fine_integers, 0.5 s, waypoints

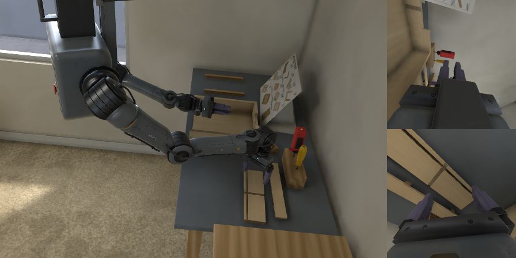R 640 -275 79, -1 0 -100, -43 90 1, 94. L 658 70 174, 83 -56 3, -3 2 100, 16. Base. Camera -115 -1225 1192, 34 72 -61, 93 -36 8
63963,-27477,7939,6981,-30575,-87,9400,65794,7000,17379,14048,7438,7666,1569,0,0,0

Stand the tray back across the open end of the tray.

62360,-31150,5521,16177,-26935,-32,9400,65792,6994,17412,14044,7440,7669,1569,-15,22,1
